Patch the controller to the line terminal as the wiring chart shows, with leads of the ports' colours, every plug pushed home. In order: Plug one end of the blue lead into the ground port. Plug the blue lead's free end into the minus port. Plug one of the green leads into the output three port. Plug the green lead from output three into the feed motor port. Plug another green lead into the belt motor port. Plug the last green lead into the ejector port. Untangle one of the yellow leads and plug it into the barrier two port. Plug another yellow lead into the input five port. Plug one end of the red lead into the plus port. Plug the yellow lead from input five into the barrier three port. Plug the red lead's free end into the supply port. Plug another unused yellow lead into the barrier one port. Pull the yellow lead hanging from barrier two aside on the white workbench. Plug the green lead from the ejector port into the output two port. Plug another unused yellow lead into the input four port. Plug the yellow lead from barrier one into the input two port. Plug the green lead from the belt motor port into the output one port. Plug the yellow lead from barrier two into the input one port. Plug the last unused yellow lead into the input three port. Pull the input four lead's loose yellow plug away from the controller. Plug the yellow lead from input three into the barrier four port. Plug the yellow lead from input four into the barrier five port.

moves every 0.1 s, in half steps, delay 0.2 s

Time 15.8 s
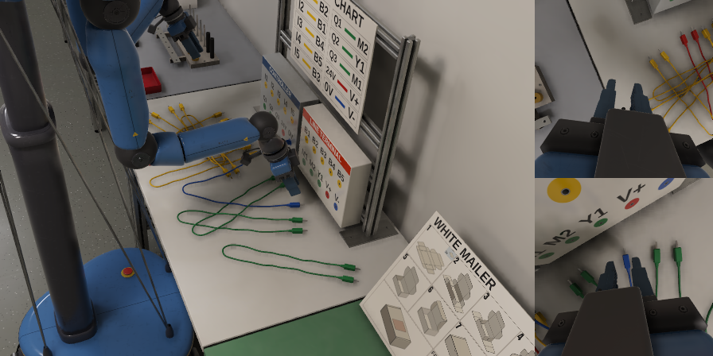C540 R536780570542591504507501400026e438723537 L459754702549587492485500401026e395723638

hold
hold
R501532498500500500494
R501562498500498500500
R500558500
R500540500
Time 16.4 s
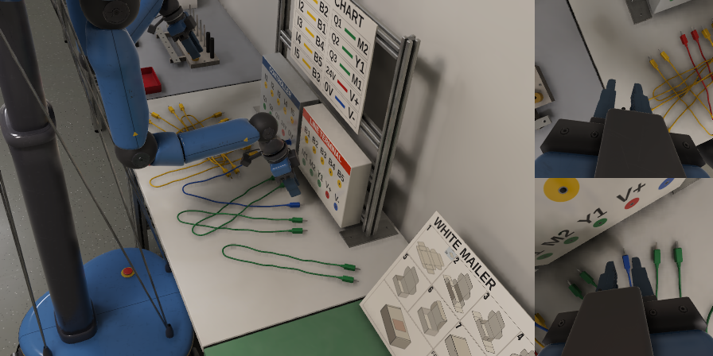C540 R536783570542591503507501400026e439723537 L459754702549587492485500401026e395723638

R500524500
R500514500
hold
hold
R498500499500500500480
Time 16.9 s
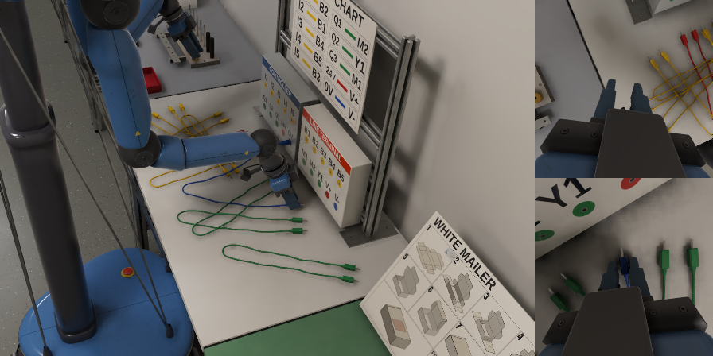C540 R537793570542591504508500400020e440723538 L459754703549587492485500401026e395723638

hold
hold
hold
hold
hold
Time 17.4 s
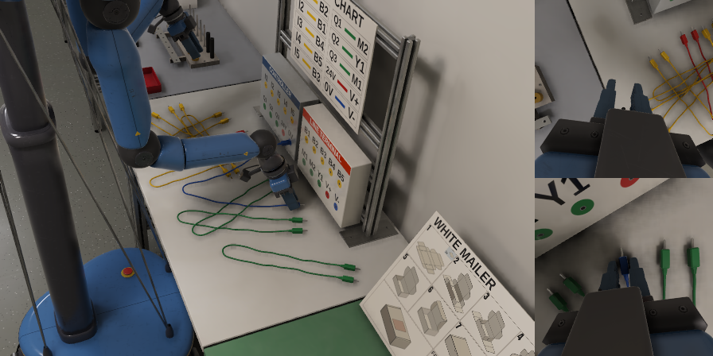C540 R537794570542591504508500400013e440723537 L459754703549587492485500401026e395723638

hold
hold
R500472496500498500500
R502444486500494500500
R510430460500486500500
R520430434500476500500
